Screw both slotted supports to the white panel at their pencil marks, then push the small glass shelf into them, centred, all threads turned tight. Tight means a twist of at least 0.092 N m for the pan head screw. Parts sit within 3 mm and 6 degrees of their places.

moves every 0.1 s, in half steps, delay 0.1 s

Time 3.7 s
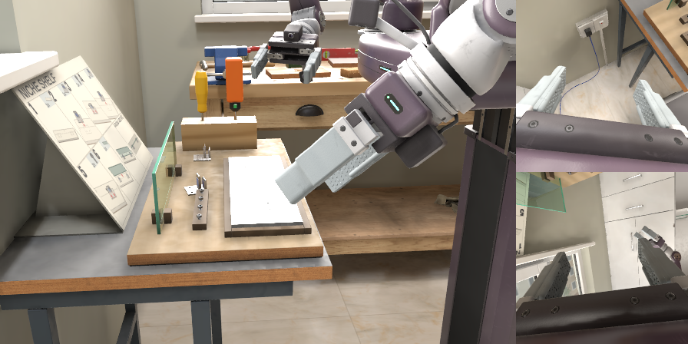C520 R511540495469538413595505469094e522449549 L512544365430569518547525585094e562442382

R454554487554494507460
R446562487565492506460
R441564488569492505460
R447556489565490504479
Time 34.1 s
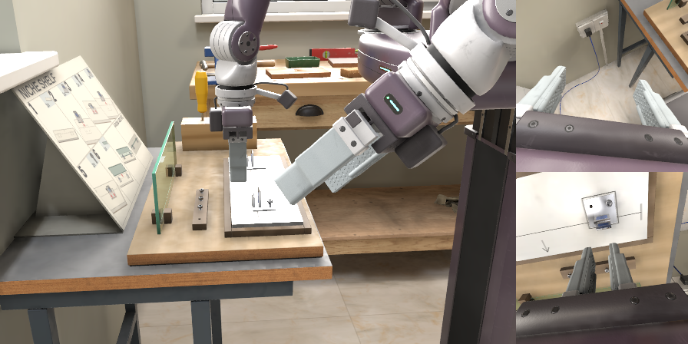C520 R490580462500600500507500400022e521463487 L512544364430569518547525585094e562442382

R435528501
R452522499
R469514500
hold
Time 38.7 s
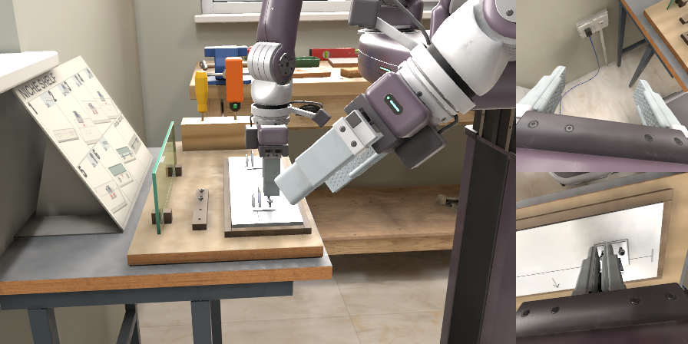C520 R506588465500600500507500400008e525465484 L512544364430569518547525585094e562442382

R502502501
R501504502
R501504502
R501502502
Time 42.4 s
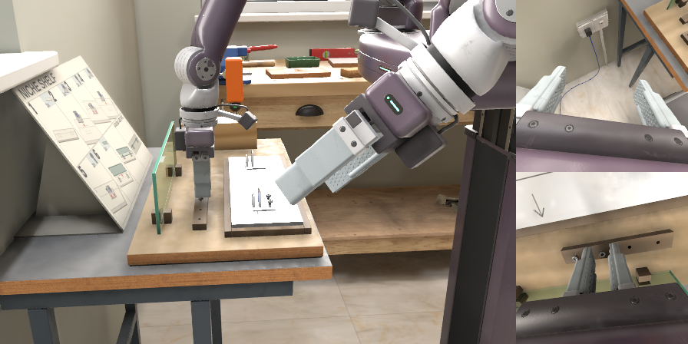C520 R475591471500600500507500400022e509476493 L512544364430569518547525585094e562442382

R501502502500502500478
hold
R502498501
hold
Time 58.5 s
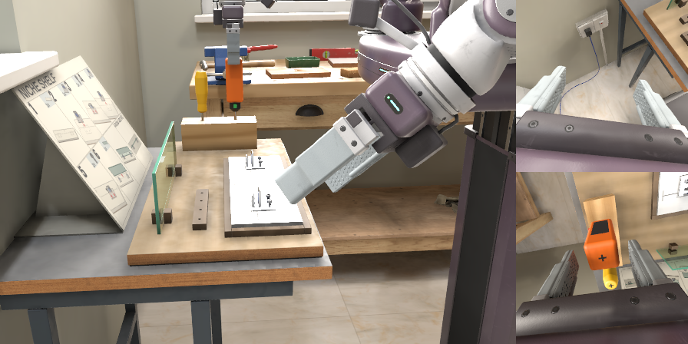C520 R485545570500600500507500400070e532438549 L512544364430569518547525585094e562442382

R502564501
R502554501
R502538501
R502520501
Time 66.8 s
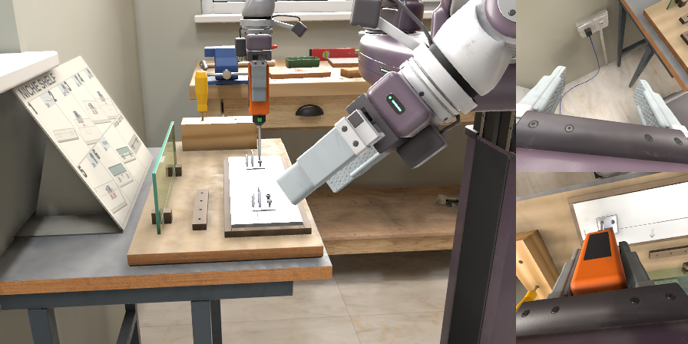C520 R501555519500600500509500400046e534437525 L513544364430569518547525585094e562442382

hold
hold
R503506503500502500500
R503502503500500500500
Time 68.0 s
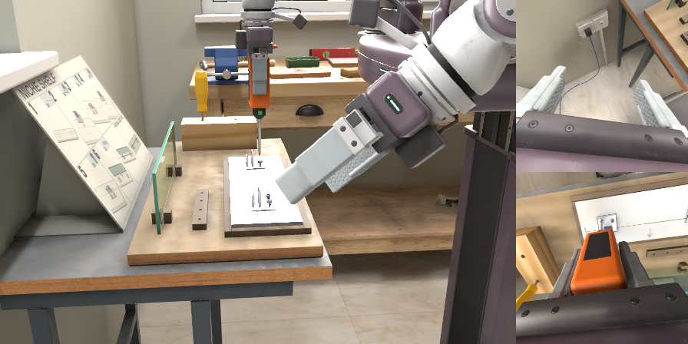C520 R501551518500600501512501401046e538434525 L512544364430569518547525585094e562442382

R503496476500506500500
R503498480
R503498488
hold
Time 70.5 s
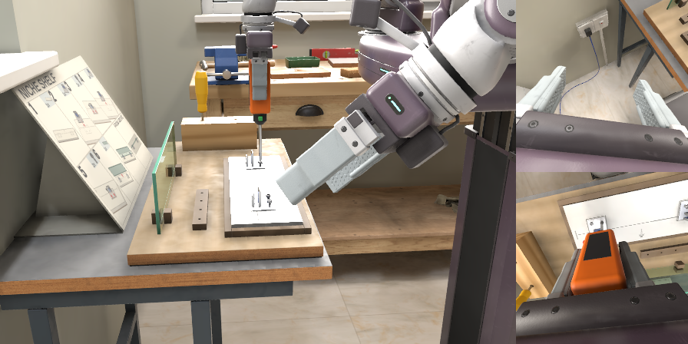C520 R501553512500600500507500400046e536436521 L513544364430569518547525585094e562442382

R501510502
hold
R503510503
R503510503
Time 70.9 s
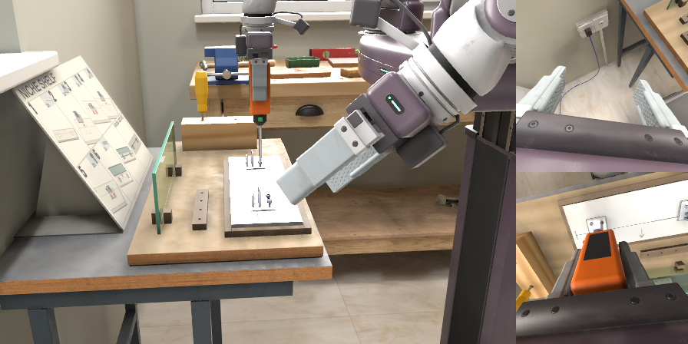C520 R501553512500600501507501400046e536436521 L513544364430569518547525585094e562442382

hold
R501510502
R501510502
hold
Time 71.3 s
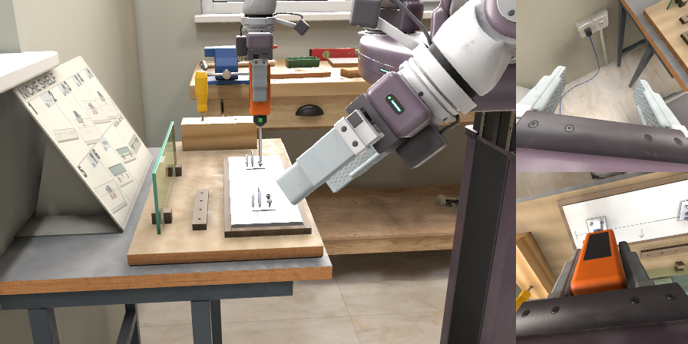C520 R501554512500600500507500400046e536436521 L513544364430569518547525585094e562442382

R503510503
hold
R501510502
R501510502
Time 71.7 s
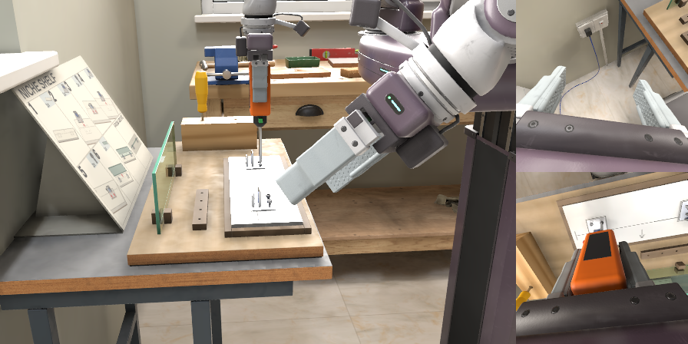C520 R501554512500600500507500400046e536437521 L513544364430569518547525585094e562442382

hold
R503510503
hold
R501510502
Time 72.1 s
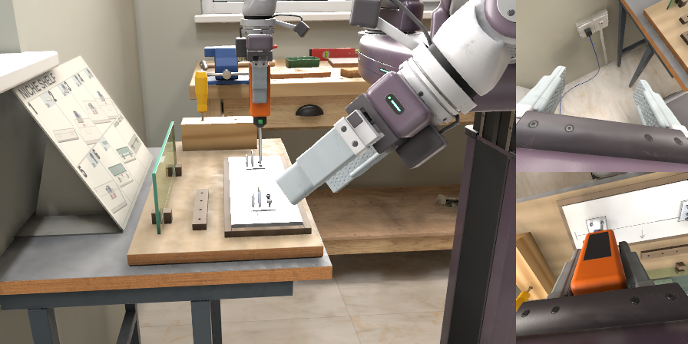C520 R501554512500600501507501400046e535437521 L513544364430569518547525585094e562442382

R501510504
hold
R503510503
hold
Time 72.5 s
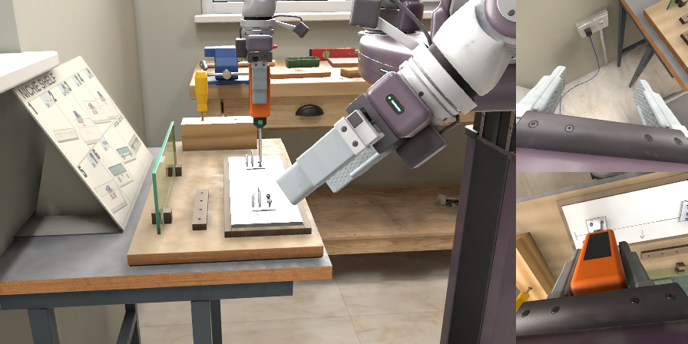C520 R501555512500600500507500400046e535437521 L513544364430569518547525585094e562442382

R501510502500500500500
hold
hold
hold
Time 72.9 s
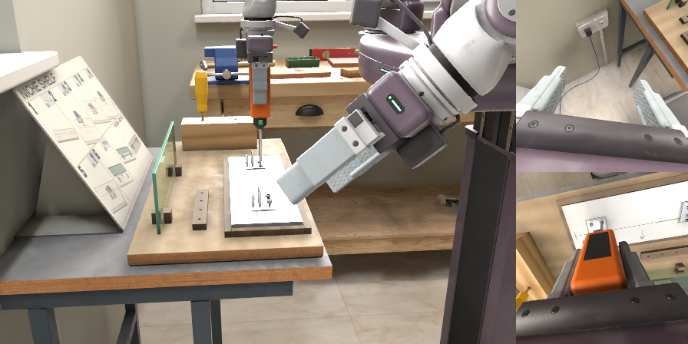C520 R501555512500600500508500400046e535437521 L513544364430569518547525585094e562442382

hold
hold
hold
L499498502
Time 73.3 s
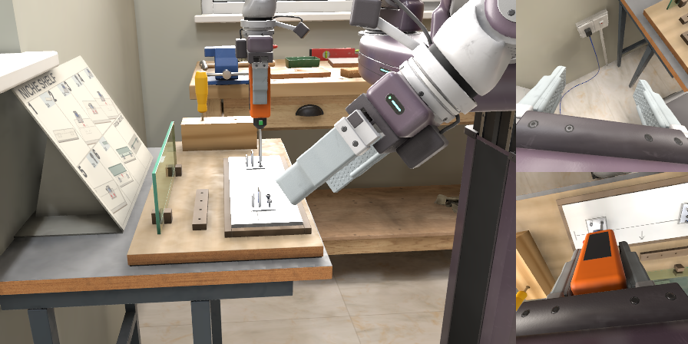C520 R501555512500600500510500400046e535437521 L513544364430569518547525585094e562442382

R501508502
R501504502500500500500
R501500502500498500500
R501496502500498500500
R503492503500498500500
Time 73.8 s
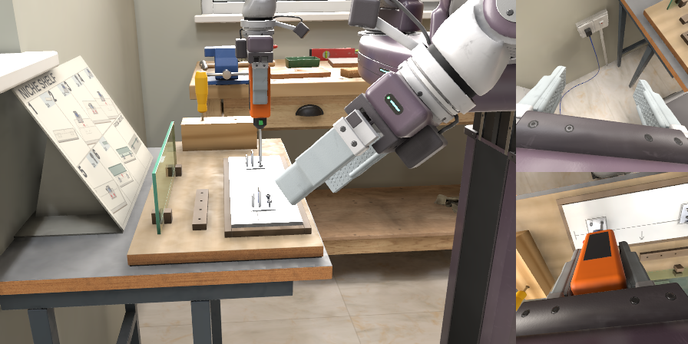C520 R501555512500600500510500401046e535437521 L512544364430569518547525585094e562442382

R503486503
R502476499
R502470492
R504474472
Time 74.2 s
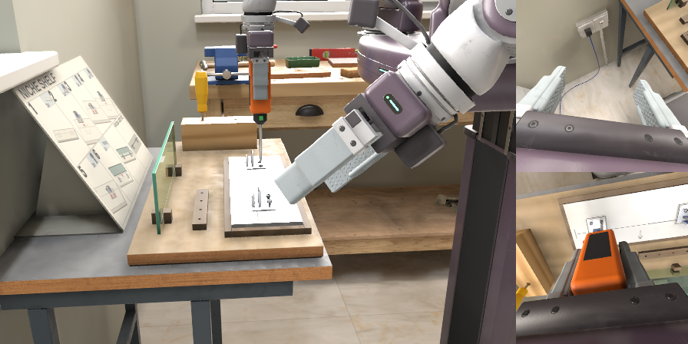C520 R501553512500600500511500401046e537436521 L512544364430569518547525585094e562442382

R505484443
R507490415498502499500
R508490390
R508488375498502501500
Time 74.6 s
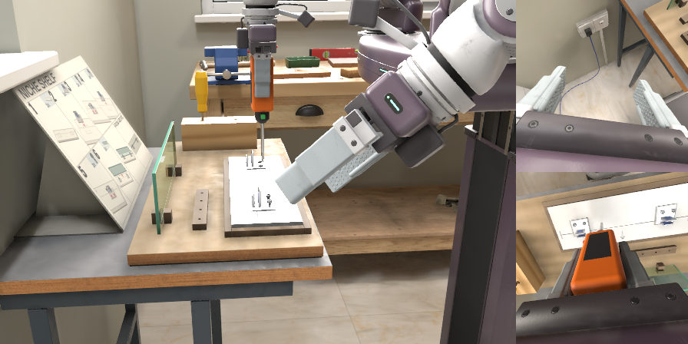C520 R502549497500600501510501401046e539434516 L512544364430570518547525585094e562442382

R508488374496504501500
R509488384
R509492407496502499500
R507502436
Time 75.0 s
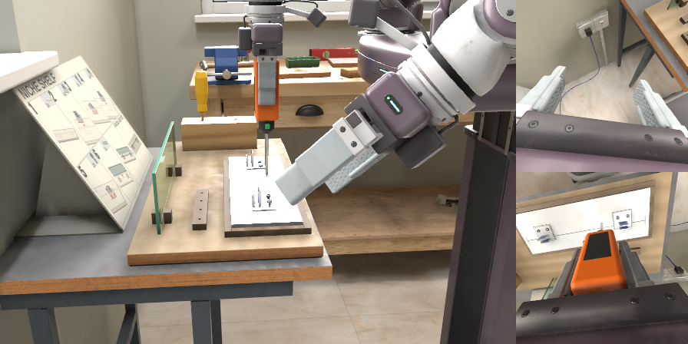C520 R504547472500600501508501400046e539437504 L512544364430569518547525585094e562442382

R504514464
R502516486
R501508498
hold
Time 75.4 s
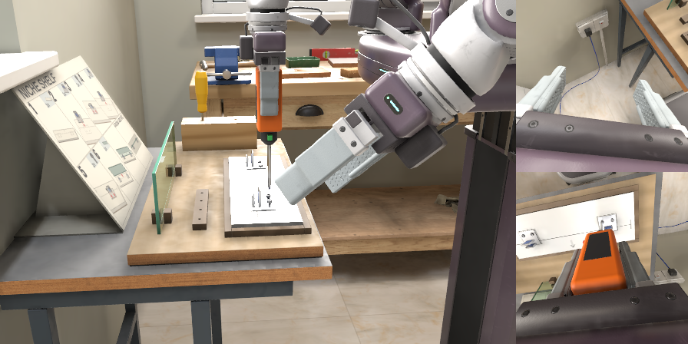C520 R505550465500600500508500400046e538440498 L512544364430569518547525585094e562442382

hold
hold
R502500501
R499504502
R499506502
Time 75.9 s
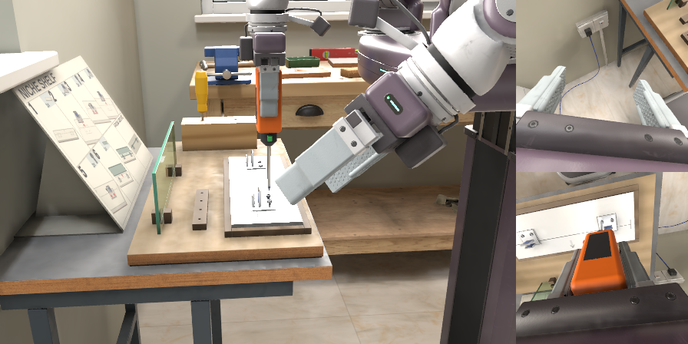C520 R505550464500600500508500400046e538440498 L512544364430569518547525585094e562442382

R499506502
R501506502
R501506502
R501504502
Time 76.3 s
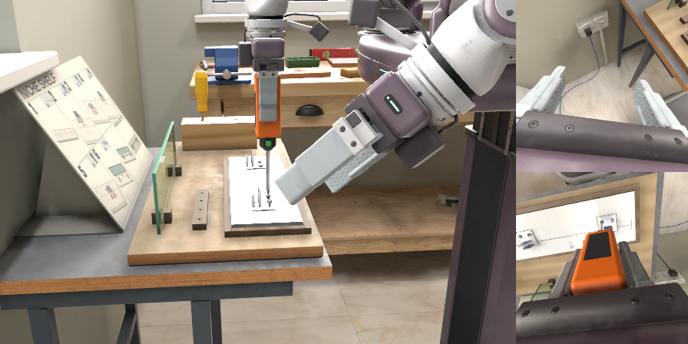C520 R504552464500600500508500400046e537442497 L512544364430569518547525585094e562442382

R501506502
R501508502
R501510502
hold
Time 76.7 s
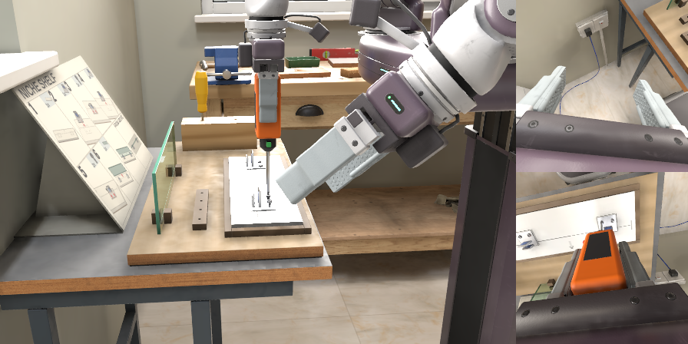C520 R504552464500600500508500400046e536442497 L513544364430569518547525585094e562442382

R501510502
R501510502
R501510502
R501510502
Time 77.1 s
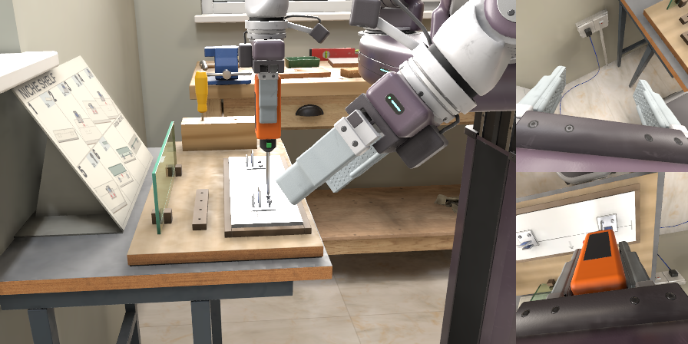C520 R504553464500600500508500400046e536442497 L513544364430569518547525585094e562442382

R501510502
R501510502
R501510502
R501510502
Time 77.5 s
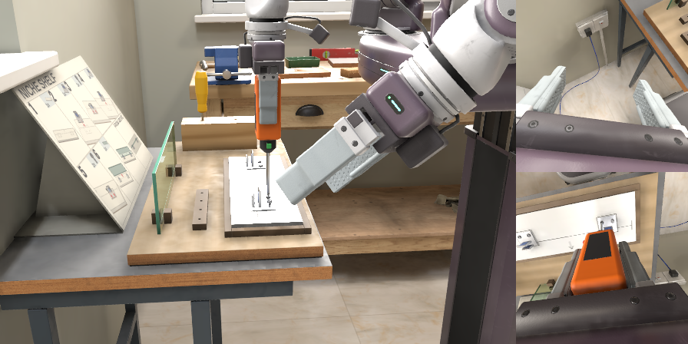C520 R504553464500600500508500400046e536442496 L513544364430569518547525585094e562442382

R501510502
R501510502
R501510502
R501510502
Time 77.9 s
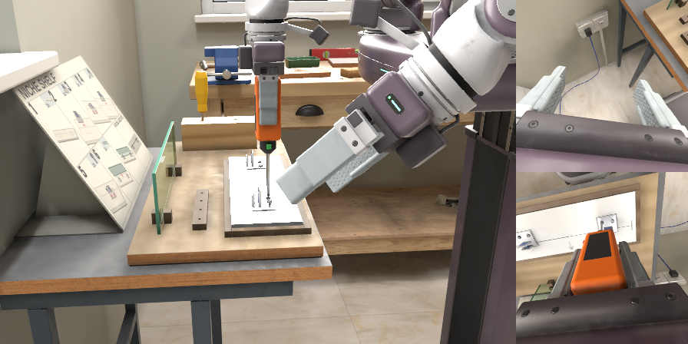C520 R504553464500600500508500400046e536443496 L513544364430569518547525585094e562442382

R501510502
R501510502
R501510502
R501510502
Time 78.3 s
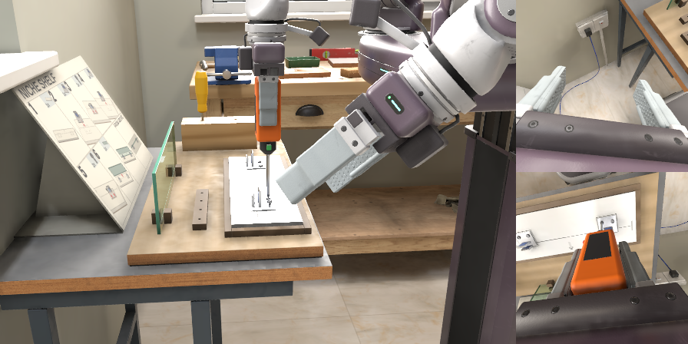C520 R504554464500600500508500400046e536443496 L513544364430569518547525585094e562442382

R501510502
R501510502
R501510502
R501510502
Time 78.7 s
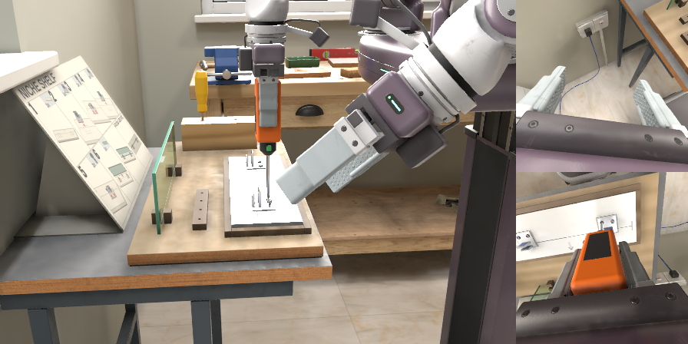C520 R504554464500600500508500400046e536443496 L513544364430569518547525585094e562442382

R501510502
R501510502
R501510502
R501510502
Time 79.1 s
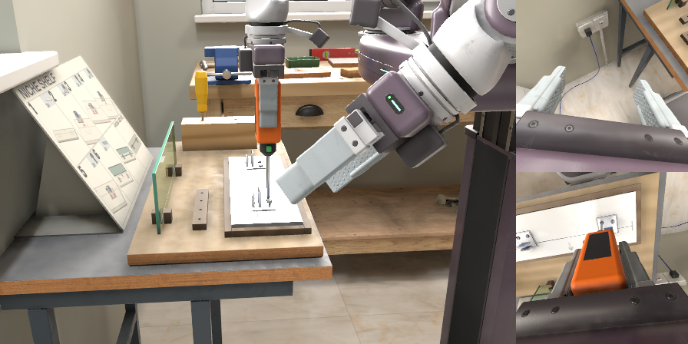C520 R504555464500600500508500400046e536443496 L513544364430569518547525585094e562442382

R501510502
R501510502
R501510502
R501512502
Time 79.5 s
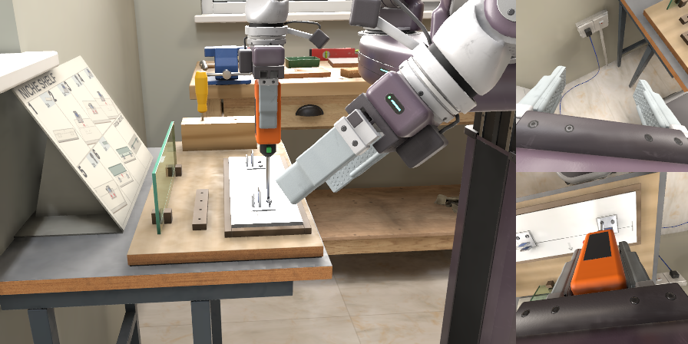C520 R504555464500600500508500400046e536443496 L513544364430569518547525585094e562442382

hold
hold
hold
hold
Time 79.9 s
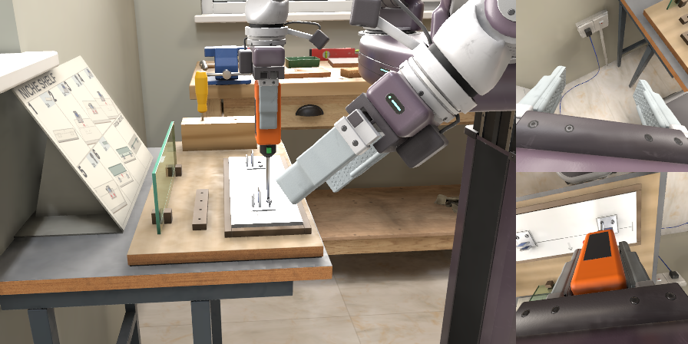C520 R504555464500600500509500400046e536444495 L513544364430569518547525585094e562442382

hold
hold
hold
R501506502500504500500
